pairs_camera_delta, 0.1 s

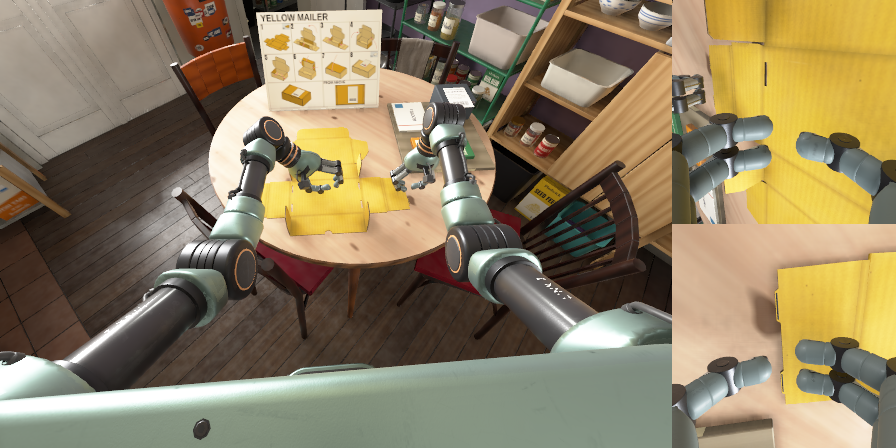R 211 -106 797, -12 55 83, -99 -1 -14, 16, tips 0 -17 129, 12 16 131, -12 16 130. L -6 -107 756, 66 37 65, -74 40 53, 15, tips 0 17 129, 12 -15 131, -12 -16 130. Base. Camera 1395, 0 -54 -84

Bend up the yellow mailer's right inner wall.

R: position x=-2 y=+4 z=+4 thumb thumb_x=+0 thumb_y=+0 thumb_z=+0 index index_x=+0 index_y=+0 index_z=+0 middle middle_x=+0 middle_y=+0 middle_z=+0 | L: position x=+1 y=+7 z=+9 rotation rx=-0.1 ry=+0.7 rz=+0.2 grip=-1 thumb thumb_x=+0 thumb_y=+0 thumb_z=+0 index index_x=+0 index_y=+0 index_z=+0 middle middle_x=+0 middle_y=+0 middle_z=+0
